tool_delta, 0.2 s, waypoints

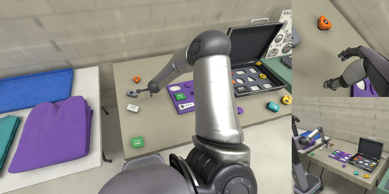R 38 602 434, 0 100 1, 7 -1 100, 65, tips 13 0 105, 20 78 105, 5 78 105, -8 34 55. Base. Head -14 57. Camera 662, 0 84 54, 100 0 0

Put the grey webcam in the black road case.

R581498501500500515501t500499500i500500500m500500500r500500500 B500500500
